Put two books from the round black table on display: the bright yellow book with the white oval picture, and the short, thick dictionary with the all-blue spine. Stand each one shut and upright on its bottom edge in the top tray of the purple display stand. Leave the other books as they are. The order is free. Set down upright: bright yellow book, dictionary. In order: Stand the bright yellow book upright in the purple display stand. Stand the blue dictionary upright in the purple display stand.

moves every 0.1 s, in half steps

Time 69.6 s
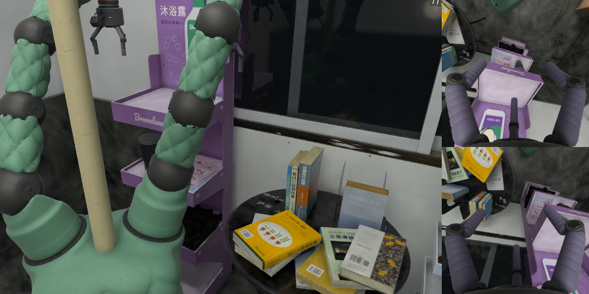C525 R506563538500600500404500473102e499520452 L411552551500600500404500473102e385530476

R497496496500500500460 L497498496
R501504494500504502460
R505516489499512506460
R514534484499522510500
R521550477498530514500 L499496496
R525562472498536516460
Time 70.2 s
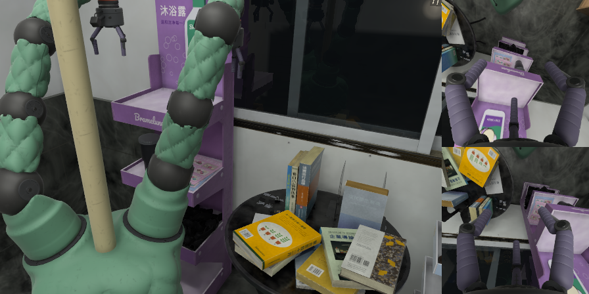C525 R508568536495600499402495482078e499520450 L411553551500600500404500473102e385530476

R528570470498542518460
R530574470497544521460
R530574470497546521462
R530576468497546523500
R530576468497546521500
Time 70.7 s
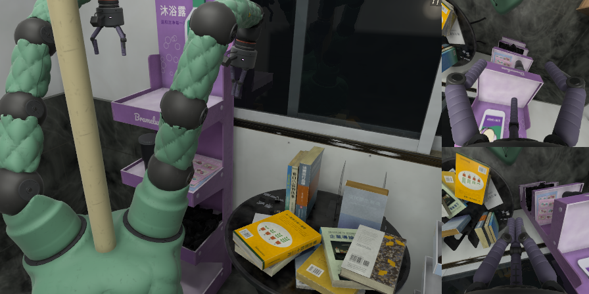C525 R514583531481598500402481512002e496519447 L411552551500600500404500473102e385530477

R532576467499546520500
R532576469499548520500
R532576469497548521500
R532576469497546521500
R532576469497546521500
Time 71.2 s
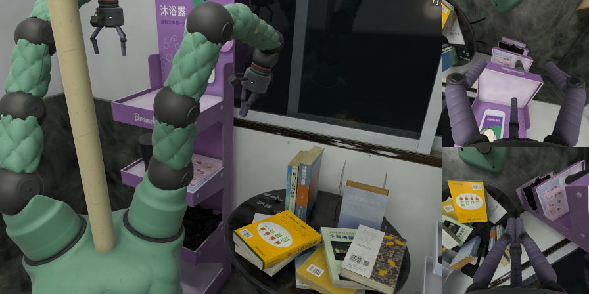C525 R520598525468594507415468542002e494519449 L411552551500600500404500473102e385530477

R532576469497546521500
R532576469497546521500
R532576469497546521500
R532576469497546521500
R532578469497546521500
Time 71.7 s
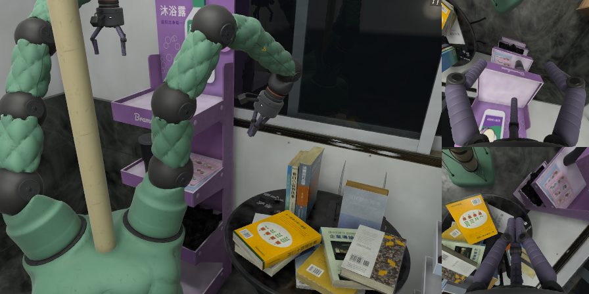C525 R527614520457589517438458566002e497521454 L411552551500600500404500473102e385530477

R532578469497546521500
R532576469497546521500
R532576471497548521500
R532576469497546521500
R534576471497546521500
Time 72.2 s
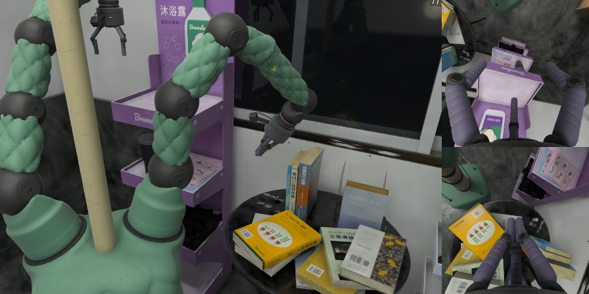C525 R533630515452583529468453582002e504526459 L411552551500600500404500473102e385530477

R534576469497546521500
R534576471497548521500
R534578469497548521500
R532578469497546521500
R532578471497546521500
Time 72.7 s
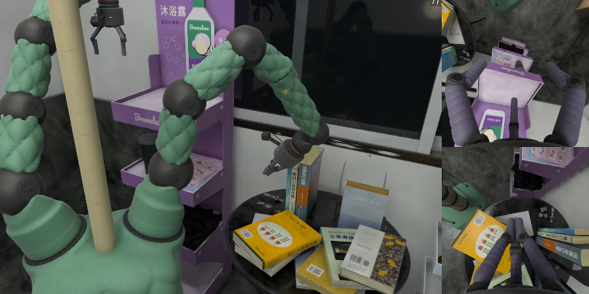C525 R540646509451576543503452588002e516534462 L411552551500600500404500473102e385530477

R533580473499546520500
R531584476499546520500
R525590478497546521500
R518594483496544519500
R511598490496540517500
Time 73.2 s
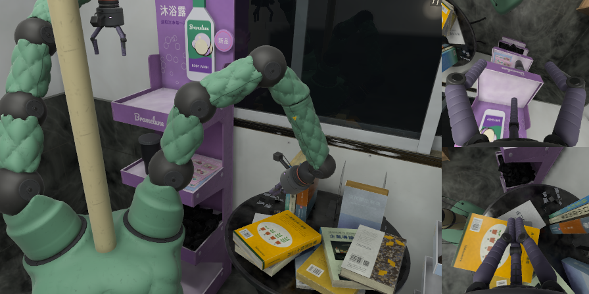C525 R546663505456570556536457583002e528546462 L411552551500600500404500473102e385530477

R504598497498536514500
R500590500498532512500
R498574500497526510500
R498550500499518508500
hold
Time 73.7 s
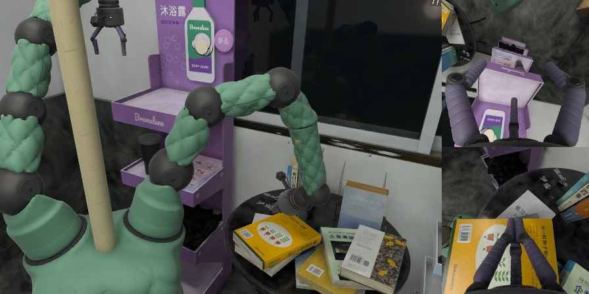C525 R547680505461567563556463574002e537558462 L411552551500600500404500473102e385530477

R500510498
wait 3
R498496498
hold
hold
R497492496
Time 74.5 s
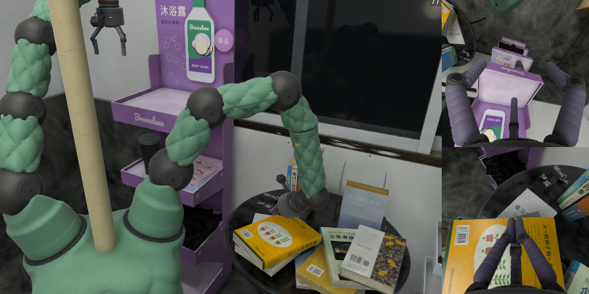C525 R547682506462567564558463573002e538560462 L411552551500600500404500473102e385530477

hold
R497492496
hold
R498496498
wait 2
R496516499
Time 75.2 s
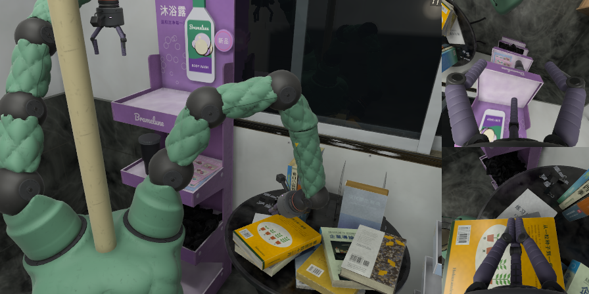C525 R547681505462567564558463573002e538559462 L411552551500600500404500473102e385530477

R494534497
R494544497
R495540495
R499526478
R500512458
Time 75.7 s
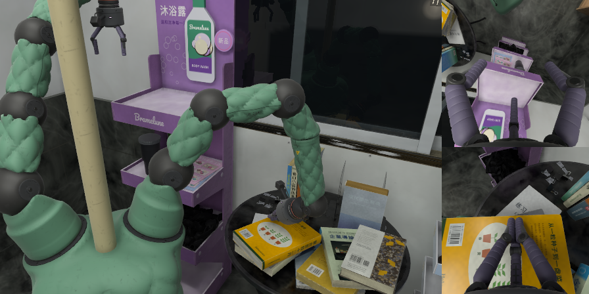C525 R546687505462566565558462572002e541565462 L411552551500600500404500473102e385530477

R502510437
R502510425
R501510421
R500510427
R499510446
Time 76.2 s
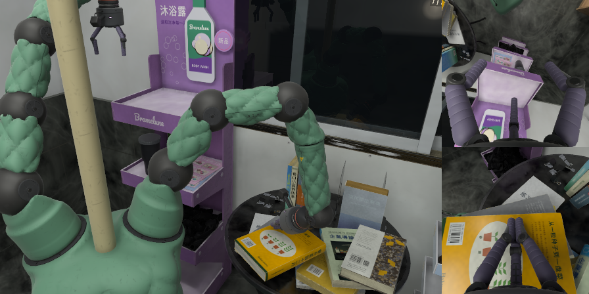C525 R547687492462565565558462572002e542565456 L411552551500600500404500473102e385530477

R497510466
hold
hold
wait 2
R500488486
R507466477498500500500
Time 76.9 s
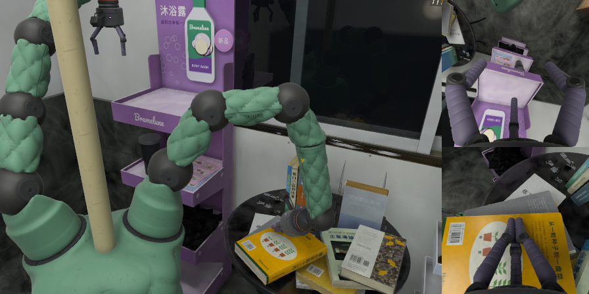C525 R547687490462565565558462572002e542565454 L411552551500600500404500473102e385530477

R520448451506502503500
R532436427519504509540
R543446399530506516540
R550458380537508519540
R555466369543508522540 L499498496
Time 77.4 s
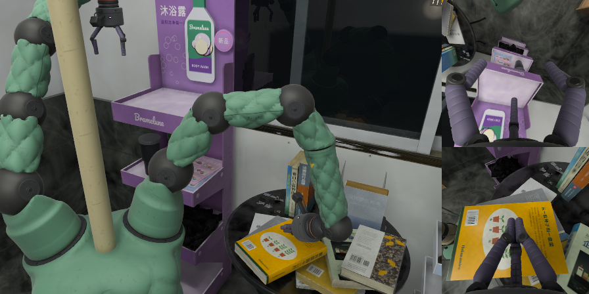C525 R554678476460555573562458566003e544565445 L411552551500600500404500473102e385530477

R555474367545510522540
R548494378546508524540
R540518396543510522540
R523552432537508519523
R508574467530506516500
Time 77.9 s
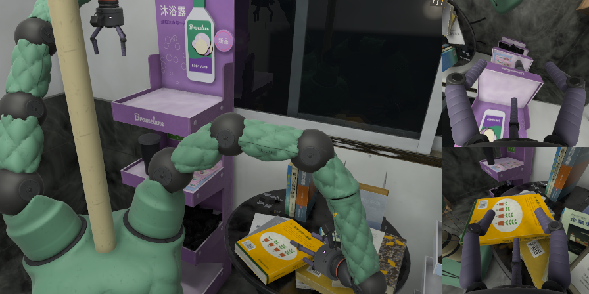C525 R563679454459526587573451549077e552587426 L411552550500600500404500473102e385530477

R497578492524504511500
R493568505517504508500
R493544505
R494522503
hold
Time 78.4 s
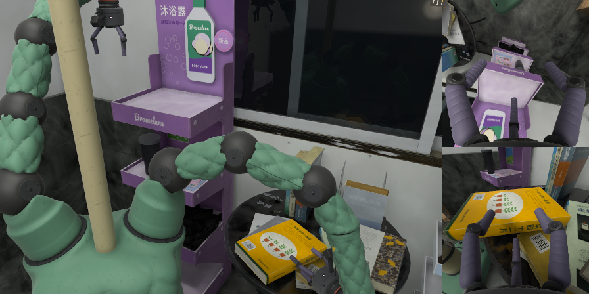C525 R563691454460514590576451542076e554605423 L411552550500600500404500473102e385530477

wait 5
R500498498
hold
hold
hold
R492500515
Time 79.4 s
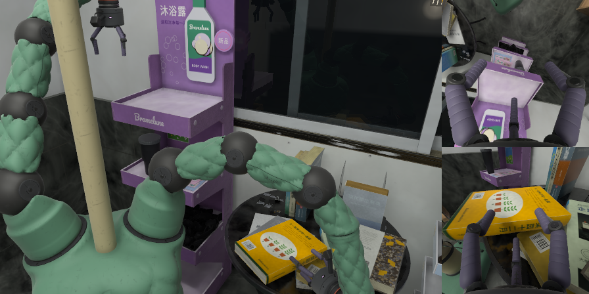C525 R563691454460514591576451541076e554606423 L411552550500600500404500473102e385530477

R484502530
R478504545
R476504550
R478504545
R481502539
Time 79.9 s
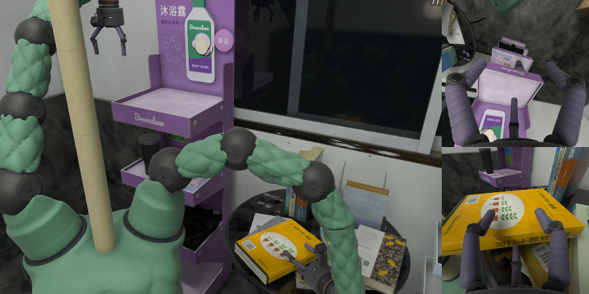C525 R559693463460514591576450541076e554605427 L411553551500600500404500473102e385530477

R487500526
hold
R497498505
R498498500500500500460
R498498498500500500460
